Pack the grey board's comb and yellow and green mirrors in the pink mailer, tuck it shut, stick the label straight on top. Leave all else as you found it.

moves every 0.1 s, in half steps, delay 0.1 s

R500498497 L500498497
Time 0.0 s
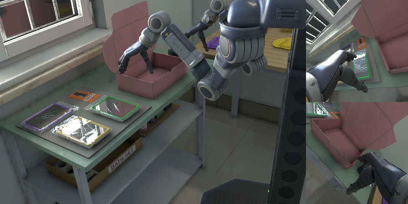C529 R544646636500600500405500531096t515488623i521606624m504606625r487607622l472604602e606653599 L479635562500600500595500469096t515512623i521394624m504394625r487393622l472396602e551639527

Lt500501499i500498499
Lt500508497i500491496m500495498r500498499
L503500497t499515492i500484491m500490494r500492495l499495497
Lt501520487i500478485m500481487r500485490l499489492
Lt502518486m500481486r500483488l498482484
Lt499510491i500489489l499486487
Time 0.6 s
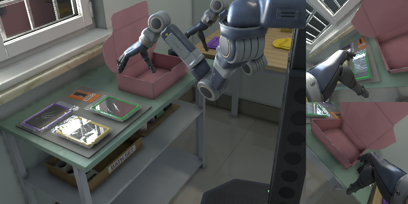C529 R544646636500600500405500531096t515488623i521606624m504606625r487607622l472604602e606653599 L479635562500600500595500469096t515529614i521378615m504380617r487383615l471388597e551639527

Lt499504495m500493494r500492494
Lr500494495l499496495
Ll499497496
B501499496
Lr500499499 B503498485
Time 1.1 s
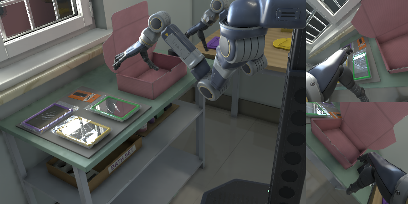C529 R544646636500600500405500531096t515488623i521606624m504606625r487607622l472604602e606653599 L479635562500600500595500469096t515536606i521370607m504370608r487370605l470377586e551639528

B505496470
B508494455
R503500500 B510492444
B511491436
B512490431
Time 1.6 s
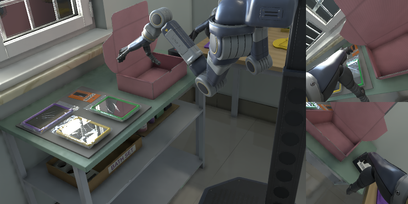C529 R559646647500600500411500545096t515488623i521606624m504606625r487607622l472604602e616653601 L483635584500600500589500455096t515536606i521370607m504370608r487369605l470376585e549639541

B512490428
B512490430
B511491435
B510492443
B508493453
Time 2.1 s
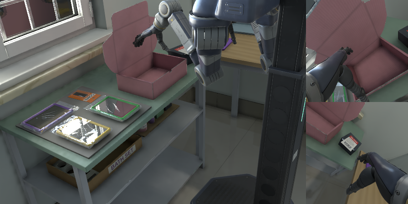C529 R588646660500600500425500567096t515488623i521606624m504606625r487607622l472604602e631653601 L499635619500600500575500433096t515536606i521370607m504370608r487369605l470376585e551639559

B506495466
B503498481
hold
L498498495
hold
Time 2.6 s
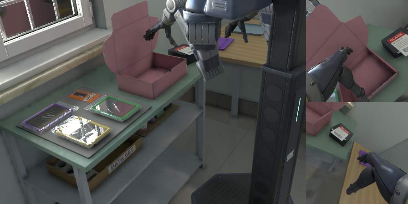C529 R599646663500600500432500573096t515488623i521606624m504606625r487607622l472604602e635653600 L506635629500600500569500427096t515536606i521370607m504370608r487369605l470376585e552639564

hold
hold
L497500492500496500500t500499501i500502501m500501500r500502502l501500500
L490500481500490500500t500495504i500504503m500502501
L482502465500482500500t500498501i500502501m500501500
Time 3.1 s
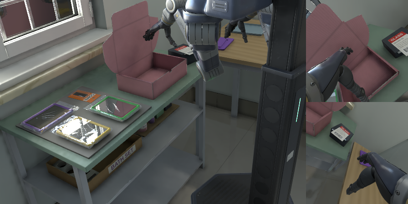C529 R599646663500600500431500573096t515488623i521606624m504606625r487607622l472604602e635653600 L505635628500600500570500429096t515536607i521371608m504370608r487370605l470377586e552639563

L476506453500474500500t500494504i500504502m500502501
L470508447500468500500t500501500i500499500m500501502
L467506443500466500500t500498501i500501501m500500501
L466506441500466500500t500494504i500504503m500502501
L466508441500464500500t500502499i500499500m500500501
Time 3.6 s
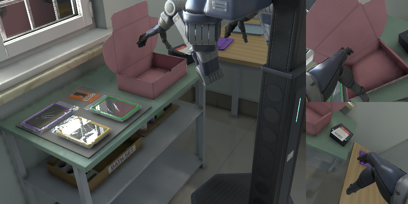C529 R599646663500600500431500573096t515488623i521606624m504606625r487607622l472604602e635653600 L498637615500600500587500450096t515532610i521373610m504372610r487371606l470377586e551643559

L466508441500464500500i500498499m500500501
L466506441500464500500m500499500
L467506439500464500500l500500499
L467508439499464502500
L466508441499466502500e498504495
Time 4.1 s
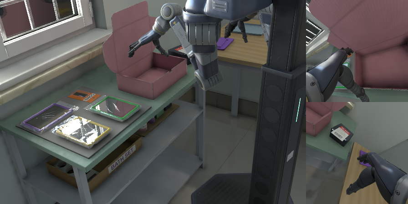C529 R599646663500600500431500573096t515488623i521606624m504606625r487607622l472604602e635653600 L488639599500600501598500483096t515534609i521373609m504372610r487371606l470378587e549646555

L466508441498466499500e496502498
L468506442498464499500e492502499
L466506441500464500500e499498502
L466508441500464500500e513490512
L466508441500466500500e517486518
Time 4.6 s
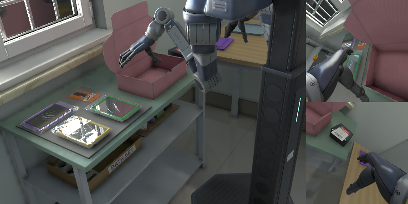C529 R599646663500600500431500573096t515488623i521606624m504606625r487607622l472604602e635653600 L479641583500600500599500516096t515534609i521373609m504372610r487371606l471379588e549645556

L468508442500466500500e505490515
L467508443499464502500e491494511
L464512446499464502500
L459518451500464500500
L459522457500464500500
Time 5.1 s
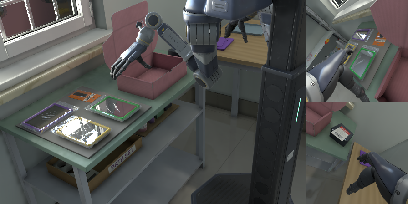C529 R599646663500600500431500573096t515488623i521606624m504606625r487607622l472604602e635653600 L469644569500600500588500548096t515534609i521373609m504372610r487371606l471379588e547643559

L457526463500466500500
L454532469500466500500
L452536474500464500500
L455536477499466502500
L462532482499472502500
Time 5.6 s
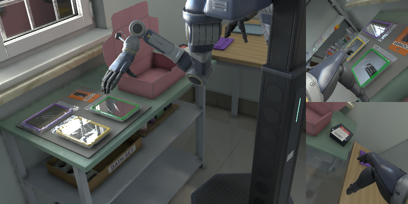C529 R599646663500600500431500573096t515488623i521606624m504606625r487607622l472604602e635653600 L457653560500600500567500575096t515534609i521373609m504372610r487371606l471379588e539641563

L473522487500480500500
L482512491500488500500
hold
hold
L501500498
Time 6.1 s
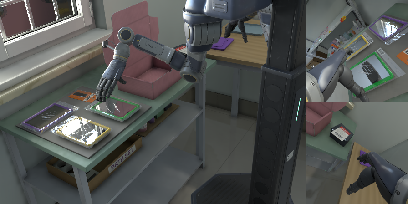C529 R599646663500600500431500573096t515488623i521606624m504606625r487607622l472604602e635653600 L451657558500600500556500583096t515534609i521373609m504372610r487371606l471379588e536639565

hold
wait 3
L502498496
hold
hold
hold
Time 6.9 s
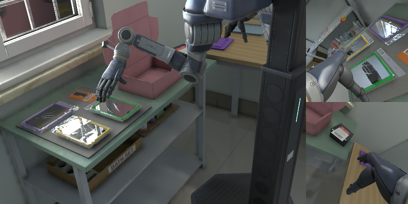C529 R599646663500600500431500573096t515488623i521606624m504606625r487607622l472604602e635653600 L451657558500600500556500583096t515534609i521373609m504372610r487371606l471379588e536640564

L499510497
L499520497
L499536497502498501500
L496546498
L496544498
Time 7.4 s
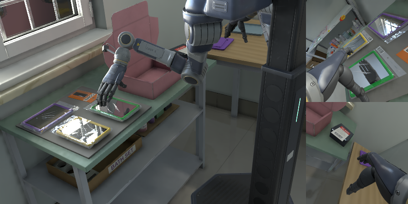C529 R599646663500600500431500573096t515488623i521606624m504606625r487607622l472604602e635653600 L451665558500600500555500583096t515534609i521373609m504372610r487371606l471379588e537642562

L499536497500500500500
L501532498e507504494
L501530498
L501524498
L501518498
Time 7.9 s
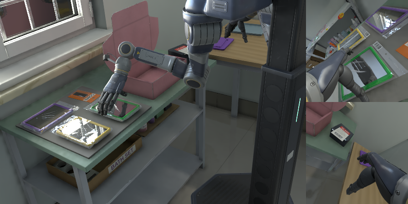C529 R599646663500600500431500573096t515488623i521606624m504606625r487607622l472604602e635653600 L451674558500600500555500583096t515534609i521373609m504372610r487371606l471379588e539644559

L501510498
hold
hold
Lt500497503i500505504m500505504r500504504l501505505
Lt500490508i500513510m500512510r500512509l501512511
Lt500487509m500512510r500513509l501512510
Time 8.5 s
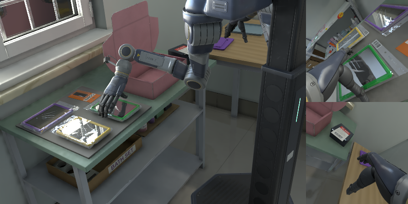C529 R599646663500600500431500573096t515488623i521606624m504606625r487607622l472604602e635653600 L451675558500600500555500583096t515533610i521375611m504374612r487373608l471382592e539644558

Li500513509m500513509r500513509l500510508
Lt500496503i500508505m500509505r500509506l500504503
Lt500501499i500504501m500502499r500503502l500499499
L500502500m500499497
Lt500498500i500503501m500500499r500501500l500499499
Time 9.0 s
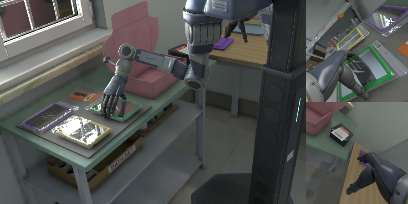C529 R599646663500600500431500573096t515488623i521606624m504606625r487607622l472604602e635653600 L451675557500600500555500583096t515527615i521386620m504385621r487387618l472393601e539644558

Lt500491504i500506503m500505503r500499500l500502502
hold
Lt499494502
Lr500502501
Lr501503501
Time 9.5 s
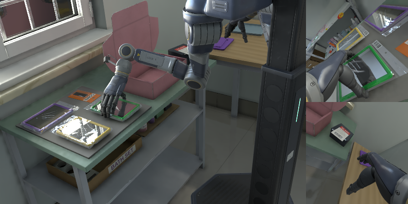C529 R599646663500600500431500573096t515488623i521606624m504606625r487607622l472604602e635653600 L451675558500600500555500583096t516522617i521385619m504385621r487385618l472396602e539644558

Lt497498500m500506501
hold
L500500496t497497501i500508504
hold
L499498497t497495502i500510504m500507502
L499496497t497493502r500503501
L501492498
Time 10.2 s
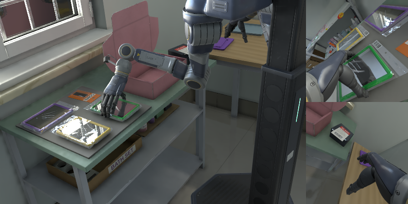C529 R599646663500600500431500573096t515488623i521606624m504606625r487607622l472604602e635653600 L450674558500600500555500583096t515522617i521385620m504386621r488386618l472396602e539644559

L501488498t498491503i500510504
L501486498t499490503i500511504m501507502
L501484498
L501478498t499488504i499512504m501508502
L501478498
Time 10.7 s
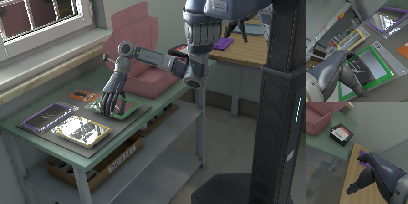C529 R599646663500600500431500573096t515488623i521606624m504606625r487607622l472604602e635653600 L450671558500600500555500583096t515522618i521385620m504386622r488386618l472396602e538643560

L501486498t498486504i499513505m500509502r500504501
hold
Lt498484505i500514505
Lt498483505i500516505m501510502
L501498498
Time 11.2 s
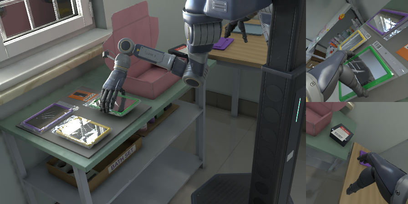C529 R599646663500600500431500573096t515488623i521606624m504606625r487607622l472604602e635653600 L450669558500600500555500583096t515522618i521386620m504386622r488386618l472396602e538643560

L504494495500504500500t498480505
L510488491500508500500
L520476487500514500500
L528466479500520500500
L538456475500526500500
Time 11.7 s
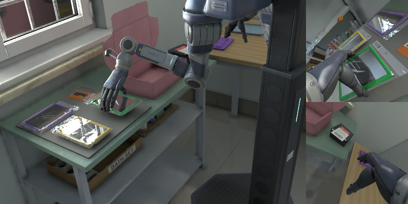C529 R599646663500600500431500573096t515488623i521606624m504606625r487607622l472604602e635653600 L453665556500600500562500578096t515521618i521386620m504386622r488386618l472396602e541645557

L547450474500532500500
L552448478500536500500
L553452487501536498500
L546464508501536498500
L539476531500536500500e518506482
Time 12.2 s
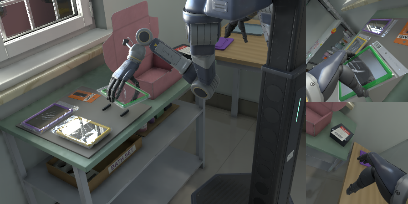C529 R599646662500600500431500573096t515488623i521606624m504606625r487607622l472604602e635653600 L466652551500600500583500555096t515521618i521386620m504386622r488386618l472396602e547650546

L534488555500536500500e519502490
L528496570500536500500
L525500577501536498500
L525500577501536498500
L525500577500536500500t498482505i499516505m500511502
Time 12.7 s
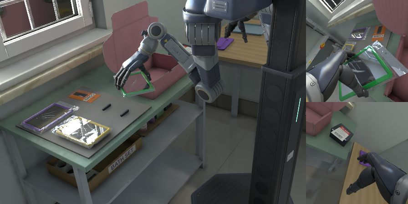C529 R599646663500600500431500573096t515488623i521606624m504606625r487607622l472604602e635653600 L475650569500600500597500523096t515521618i521386620m504386622r488386618l472396602e551650545

L525500577500536500500
L525500577500536500500
L527500578502538501500
L525500577502538501500
L525498577501536498500e510488523
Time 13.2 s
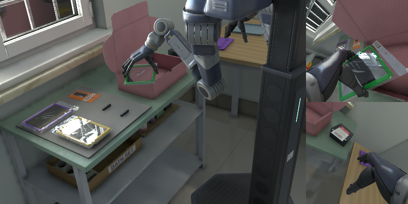C529 R599646663500600500431500573096t515488623i521606624m504606625r487607622l472604602e635653600 L482651591500600500599500488096t515522618i521386620m504386622r488386618l472396602e552649547

L526498575501536498500e509486525
L526500575502536501500e506488522
L524500574502536501500
L524504574502534501500
L517526563500528500500
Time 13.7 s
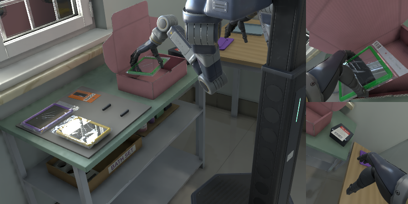C529 R599646663500600500431500573096t515488623i521606624m504606625r487607622l472604602e635653600 L488651612500600500589500455096t515522618i521386620m504386622r488386618l472396602e553645554

L511548548501522498500
L502566527503512499500
L494574509502504501500
R500498496 L494568500
L494556498
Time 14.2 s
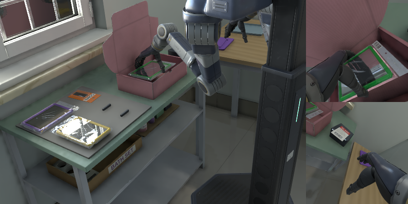C529 R599646663500600500431500573096t515488623i521606624m504606625r487607622l472604602e635653600 L490667622500600499582500443096t515522618i521386620m504386622r488386618l472396602e552649548

L496544498
L499534497
L499524497
L499518497t502485505i500511504m501508502r500503501
L499510497t498496502i500504502m500503501r500501500
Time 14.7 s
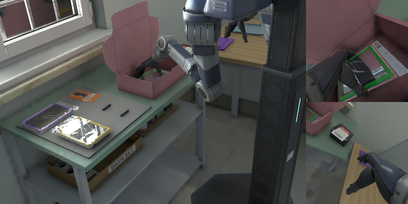C529 R599646662500600500431500573096t515488623i521606624m504606625r487607622l472604602e635653600 L489677622500600500582500443096t515522618i521386620m504386622r488386618l472396602e551651544

Lt500501499i500499499m500499499r500499499l500499499
L502500496t498502499i500498499m500498499r500497498l500498498
Lt502503498i500497498m500496498r500496498l500496497
Lt500504497i500496497m500496497r500495497l500495497
Lt499505496i500494495m500493495r500494496l500490493
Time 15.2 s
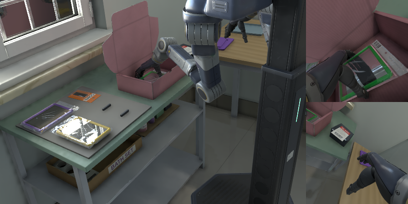C529 R599646663500600500431500573096t515488623i521606624m504606625r487607622l472604602e635653600 L489678622500600500582500443096t516525617i521383618m504383620r488383616l472393600e551651544

Lt496502498i500496497m500496496l500491493
Lt499500499i500498498l499493494
hold
Ll499497497
hold
Ll500498498
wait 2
L502488496
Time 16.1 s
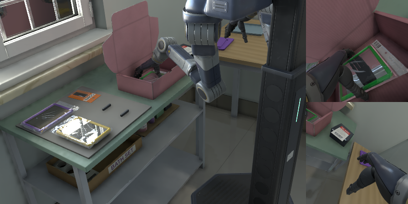C529 R599646662500600500431500573096t515488623i521606624m504606625r487607622l472604602e635653600 L489678622500600500582500443096t515527614i521379614m504379616r488378612l472383593e551651544

L502472496e507492514
L504448495
L507428494
L507416494
L504414491500498500500t500505497i500496497m500496497r500496496l499496496
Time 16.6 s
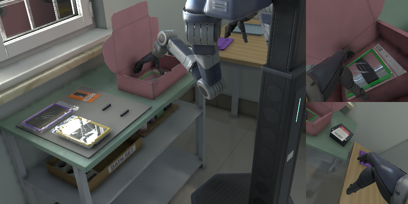C529 R599646662500600500431500573096t515488623i521606624m504606625r487607622l472604602e635653600 L490665622500600500582500443096t515527614i521379614m504379616r488378612l472383593e552648550

L497420475500492500500t501507495i500494495m500493495r500494494l498494493
L486430455500484500500m500494495
L473456433500476500500t500503497l499496496e502494512
L462484418500468500500e500504496
L458496412500464500500e493508486
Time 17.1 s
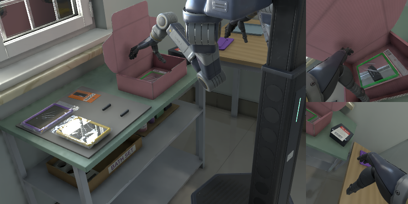C529 R599646663500600500431500573096t515488623i521606624m504606625r487607622l472604602e635653600 L487648610500600500590501456096t515534609i521373609m504372610r487372606l470378587e553646554

L456500411500464500500e491508485
L456500411498464499500
L456500411498464499500
L456500411500464500500
L456502413500466500500
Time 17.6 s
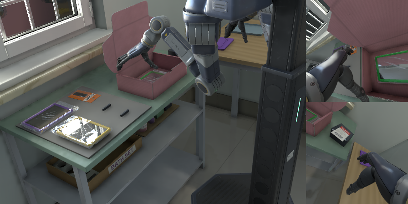C529 R599646662500600500431500573096t515488623i521606624m504606625r487607622l472604602e635653600 L475648586500600500599500489096t515534609i521373609m504372610r487372606l470377586e550648551

L453502414500464500500
L452504416500464500500
L449506419500464500500
L446508420499464502500
L444510421499464502500e471488523
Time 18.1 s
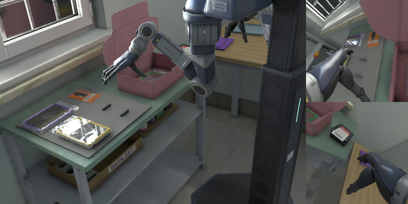C529 R599646662500600500431500573096t515488623i521606624m504606625r487607622l472604602e635653600 L461649564500600501597500523096t515534609i521373609m504372610r487372606l470377586e543648552

L443510423500466500500
L442512425500466500500
L440512424497464501500
L440512424497464501500
L440512424500464500500
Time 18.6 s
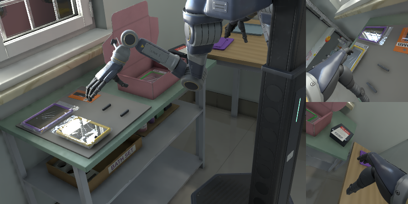C529 R599646662500600500431500573096t515488623i521606624m504606625r487607622l472604602e635653600 L445653543500600500584500554096t515534609i521373609m504372610r487372606l470377586e531643559

L440512424502464501500
L442512425499464502500
L446512431499468502500
L453510440499472502500e445474503
L466506456499480502500
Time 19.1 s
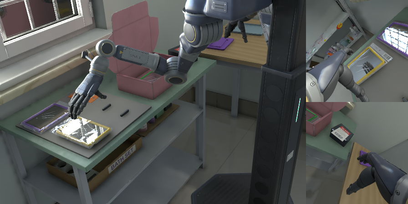C529 R598646662500600500431500573096t515488623i521606624m504606625r487607622l472604602e635653600 L429656523501600501562499578096t515534609i521373609m504372610r487372606l470377586e513636562

L479502472499488502500
L493500486499494502500
hold
hold
hold
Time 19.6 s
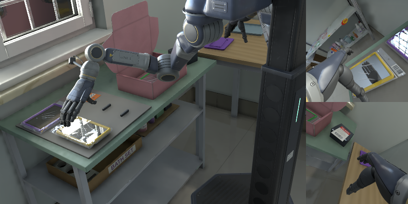C529 R598646662500600500431500573096t515488623i521606624m504606625r487607622l472604602e635653600 L425657518500600500555500583096t515534609i521373609m504372610r487372606l470377586e510635561

hold
hold
L499508497
L498520499
L496538498
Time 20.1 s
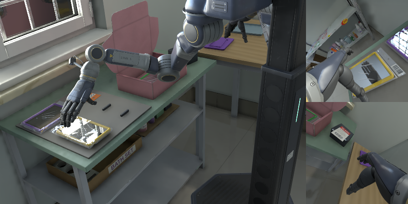C529 R599646662500600500431500573096t515488623i521606624m504606625r487607622l472604602e635653600 L425659518500600500556500583096t515534609i521373609m504372610r487372606l470377586e511636560

L496548500
L496546498
L498538499
L501532498
L503528499
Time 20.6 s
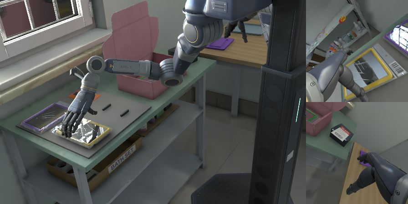C529 R598646662500600500431500573096t515488623i521606624m504606625r487607622l472604602e635653600 L424671518500600500556500583096t515534609i521373609m504372610r487372606l470377586e513639557

L501524498
L501520498
L501510498
hold
hold
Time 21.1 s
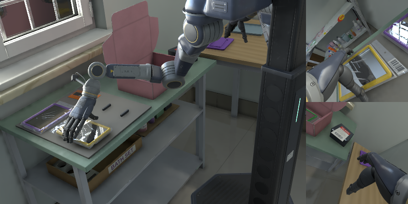C529 R598646662500600500431500573096t515488623i521606624m504606625r487607622l472604602e635653600 L424675518500600500556500583096t515534609i521373609m504372610r487372606l470377586e514641556

Lt500493506i500509507m500508507r500507507l502506507
Lt500488509i500512509m500512509r500511509l502509510
Lt500488508i500512509m500512509r500512509l502510510
Lt500492505i500512508m500513508r500513508l501511509
Lt500501500i500505503m500504502r500506504l500505504
Lt500502498i499502500m500500498r500501500
